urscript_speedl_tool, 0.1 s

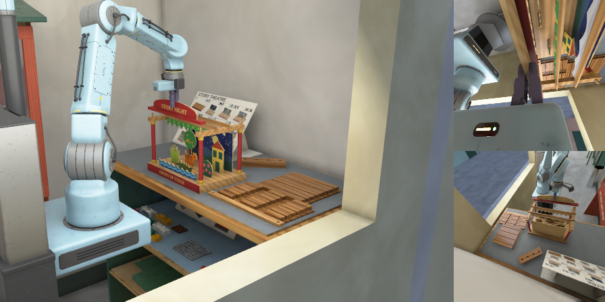R -183 305 1635, 0 100 1, 76 0 65, 3. Camera 603, 0 28 96, 100 -1 0

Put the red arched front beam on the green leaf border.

speedl(in_tool([-0.005, 0.000, 0.038, 0.00, 0.00, 0.00]), a=5)
rq_move(255)
